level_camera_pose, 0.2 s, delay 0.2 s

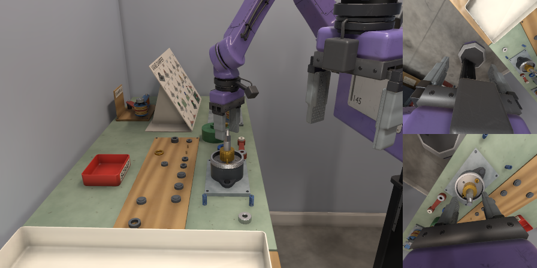R 62 356 816, 1 100 0, -65 0 -76, 54. L 190 167 396, 0 100 0, -51 0 86, 94. Base. Camera 500, -1 41 91, 100 3 0
R515589454501600500435500424054 L547542349500600500449500586094 B500500500

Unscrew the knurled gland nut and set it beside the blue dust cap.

R515602454500600500434500425054
